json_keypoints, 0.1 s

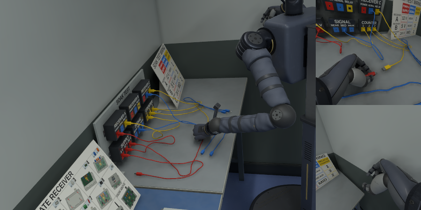R 534 -277 383, 41 52 -75, 89 -40 21, 13, tips 15 27 124, 15 66 126, 6 44 74, -10 40 66, -22 39 59. L 260 374 13, 44 -51 -74, -77 -64 -1, 0, tips 17 -36 124, 16 -57 126, 7 -43 70, -10 -40 62, -21 -39 56. Base. Camera -1081 1211 953, 82 -37 -43, -47 -87 -15
{"right": {"points": [485.0, -338.7, 472.9, 519.8, -270.2, 379.3, 549.1, -283.4, 386.3], "thumb": [15.2, 27.0, 124.2], "index": [15.0, 66.3, 125.6], "middle": [6.1, 43.5, 74.3], "ring": [-9.9, 40.3, 66.2], "little": [-21.5, 39.5, 59.3]}, "left": {"points": [208.0, 435.5, 102.0, 252.6, 367.8, 13.0, 268.0, 380.6, 13.2], "thumb": [16.6, -36.1, 124.1], "index": [15.9, -56.9, 125.5], "middle": [6.6, -43.4, 70.0], "ring": [-10.0, -40.0, 61.6], "little": [-20.7, -39.1, 55.7]}, "base": [0.0, 0.0, 0.000]}

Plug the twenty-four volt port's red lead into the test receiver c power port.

{"right": {"points": [485.3, -338.4, 472.9, 520.2, -269.9, 379.3, 549.3, -283.1, 386.3], "thumb": [15.5, 27.4, 124.0], "index": [14.7, 66.6, 124.8], "middle": [6.5, 43.5, 73.8], "ring": [-9.9, 40.0, 65.7], "little": [-21.3, 39.4, 58.7]}, "left": {"points": [207.2, 434.5, 99.2, 251.0, 366.4, 10.0, 266.4, 379.2, 10.1], "thumb": [17.5, -58.8, 115.1], "index": [20.9, -32.0, 114.6], "middle": [6.6, -43.4, 67.5], "ring": [-10.0, -40.0, 58.6], "little": [-20.0, -38.9, 54.4]}, "base": [0.1, 0.0, 0.000]}
